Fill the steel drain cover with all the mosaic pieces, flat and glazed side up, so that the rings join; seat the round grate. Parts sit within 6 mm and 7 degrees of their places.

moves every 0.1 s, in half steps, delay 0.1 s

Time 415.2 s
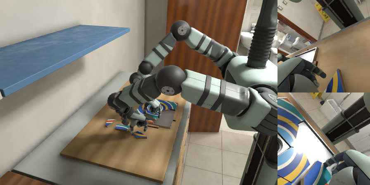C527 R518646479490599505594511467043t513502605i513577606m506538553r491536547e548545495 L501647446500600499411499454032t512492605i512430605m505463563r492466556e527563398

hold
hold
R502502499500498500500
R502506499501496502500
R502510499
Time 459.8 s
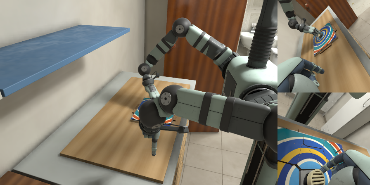C527 R524647503504600508545506411018t513518604i513560605m506538552r491536547e553545513 L513614388501600499503499400051t513504605i513418606m506463562r492466555e566552324

hold
hold
hold
R501502502
R501506502500500503500
R501508502
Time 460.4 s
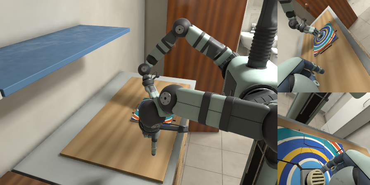C527 R524648504503600508545506411018t513518604i513560605m506538552r491536547e553546514 L513614388501600499503499400051t513504605i513418606m506463562r492466555e566552324

R501508502
R502504499
hold
R502500499496500501500
R501500502491500502500
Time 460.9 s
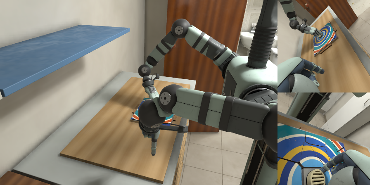C527 R523649503502600507544505411018t513518604i513560605m506538552r491536547e553547514 L513614388501600500503499400051t513504605i513418606m506463562r492466555e566552324

R504502505490500501500
R505502506490500501500
hold
R501500502498500501500
hold
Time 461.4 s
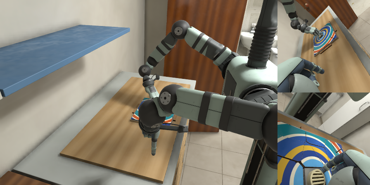C527 R523650504501600500544500410018t513518604i513560605m506538552r491536547e553548518 L513614388501600499503499400051t513504605i513418606m506463562r492466555e566552324

hold
Rt500511498i501490498
Rt500504500i500497500
Rt500499500i500501500
hold
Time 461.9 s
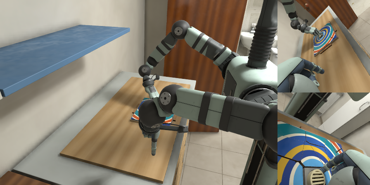C527 R523650504501600500544500410020t513517605i513560605m506538552r491536547e553549518 L513614388501600499503499400051t513504605i513418606m506463562r492466555e566552324

Rt500499500i500501500
R503498500i500501500
Rt500498500i500503500
hold
R503494500t500498500m500500502r500499501
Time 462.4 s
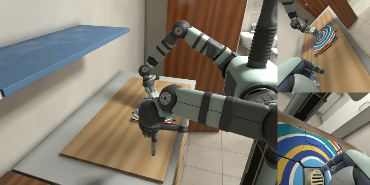C527 R523649504501600500544500410023t513515605i513563605m506538552r491536547e553548518 L513614388501600499503499400051t513504605i513418606m506463562r492466555e566552324

R503486503i500501500m500499505r500499504
R505478509500506500500i500501500m500499507r500498506
R509472516500514500500i500501500m500499506r500499506
R514466532498524501500i500501500m500500505r500499505
R520458549498536501500
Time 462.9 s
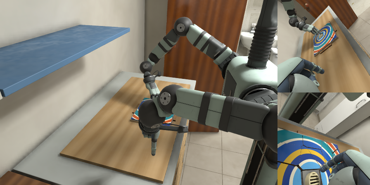C527 R525643508501600500535500406025t513513605i513565605m506536560r491534554e559543521 L512614388501600500503500400051t513504605i513418606m506463562r492466555e566552324

R523442564500546500500
R528428573500554500500
R529424575500558500500
R528424573500556500500
R526432565500550500500
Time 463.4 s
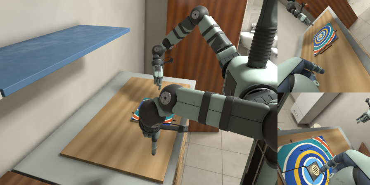C527 R531624527501600500485500401025t513513605i513565605m506537562r491534555e582531533 L513614388501600499503499400051t513504605i513418606m506463562r492466555e566552324

R521444553500542500500
R514462535500528500500
R508478522500516500500
R503490510
hold
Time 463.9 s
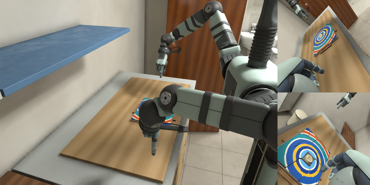C527 R535615536500600499461499408025t513513605i513565605m506537562r491534555e594528535 L513614388501600499503499400051t513504605i513418606m506463562r492466555e566552324

R502498499500500500500
hold
R503500497t500502500i500499500
R500506494t500506500i500495500
R498514488t500509500i500492500e491506505
R491530477t500511500i500490500e481508503
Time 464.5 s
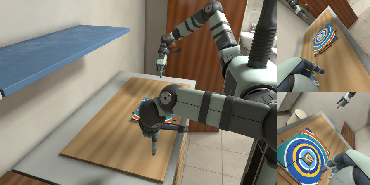C527 R534617535500600499461499408018t513518605i513561605m506537562r491534555e593528535 L513614388500600499503499400051t513504605i513418606m506463562r492466555e566552324

R487544466t500502499i500499500e467512502 L503500500
R481556456t500507498i500494499m500500499r500500499e456518498
R480564449t500501500i500499500m500500501r500500501e448524497
R479568447t500502500i500497500e445528497
R479566447t500501501i500498501r500500501e443532498
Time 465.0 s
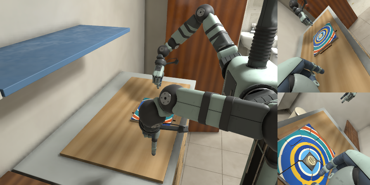C527 R529633522501600499461500408008t513525604i513555605m506536562r491534555e581533534 L513614388501600499503499400051t513504605i513418606m506463562r492466555e566552324

R483560452t500502500i500497500m499500500e451532497
R486548462t500508498i501492498m500500498r500500498
R491532474t500501500i500499500m499500500r500500499
R496520485t500503499i500497499
R499518493t499497501i499503501m500500501r500500501
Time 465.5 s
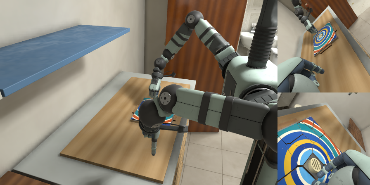C527 R525645513501600499461500408002t513529604i513550605m505536562r491534555e572540534 L513614388501600499503499400051t513504605i513418606m506463562r492466555e566552324

R502520499
R503518500500500500500
R502510499
hold
R503500495
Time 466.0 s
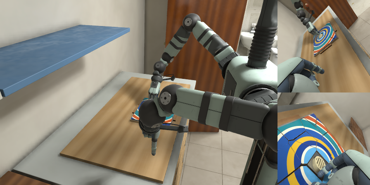C527 R525649513501600499461500408005t512527604i513552605m505536562r491534555e569543534 L513614388501600499503499400051t513504605i513418606m506463562r492466555e566552324

R503498495
R502498496
hold
R503500497
hold
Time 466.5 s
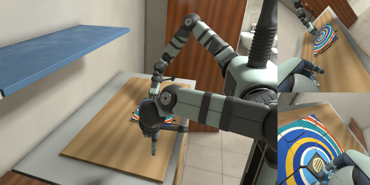C527 R525649512501600499461500408005t512527604i513552605m505536562r491534555e569542534 L513614388501600499503499400051t513504605i513418606m506463562r492466555e566552324

R502498499
R501494502
R501488504
R502482506
R504478505
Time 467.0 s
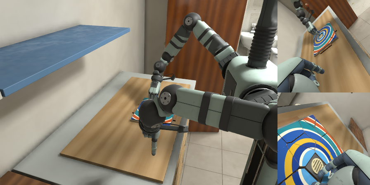C527 R524647512501600499461500408005t512527604i513552605m505536562r491534555e570541533 L513614388501600499503499400051t513504605i513418606m506463562r492466555e566552324

R503476503
R501480502
hold
hold
R503498500
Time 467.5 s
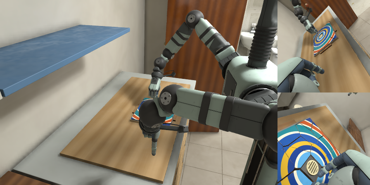C527 R525643512501600499461500408005t512527604i513552605m505536562r491534555e572539533 L513614388501600499503499400051t513504605i513418606m506463562r492466555e566552324

hold
R503496500t500498500i500502500
R504488505t500494500i500505500
R508478512t500491500i500509500
R512470524t500489500i499511500
R517464535t500491500i499509500
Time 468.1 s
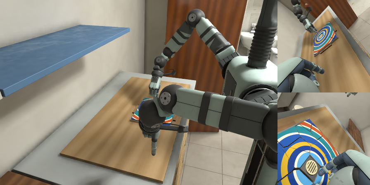C527 R525640514501600499461500408014t512520604i513558605m505537562r491534555e576536533 L513614388501600499503499400051t513504605i513418606m506463562r492466555e566552324

R520452546
R524440553i500502500
R527436556
R527436553
R522444547
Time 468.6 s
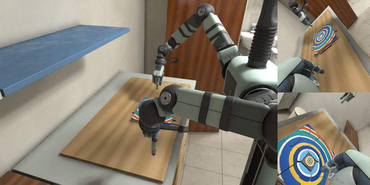C527 R531625528500600499461500408025t512513604i512565605m505537562r491534555e589530535 L513614388501600499503499400051t513504605i513418606m506463562r492466555e566552324

R519454539
R513468528
R507480515
R505490506
hold
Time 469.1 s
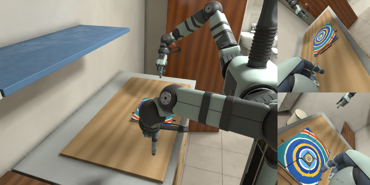C527 R534615536501600499461500408025t512513604i512565605m505537562r491534555e594528535 L513614388501600499503499400051t513504605i513418606m506463562r492466555e566552324

hold
hold
hold
R502500499
hold
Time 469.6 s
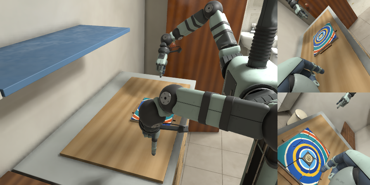C527 R535615536501600499461500408025t512513604i512565605m505537562r491534555e594528535 L513614388501600499503499400051t513504605i513418606m506463562r492466555e566552324

hold
hold
hold
hold
hold
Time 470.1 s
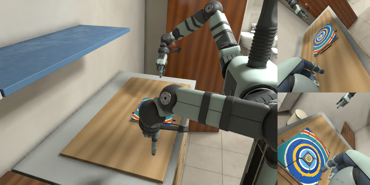C527 R535615536501600499461500408025t512513604i512565605m505537562r491534555e594528535 L513614388501600499503499400051t513504605i513418606m506463562r492466555e566552324

done
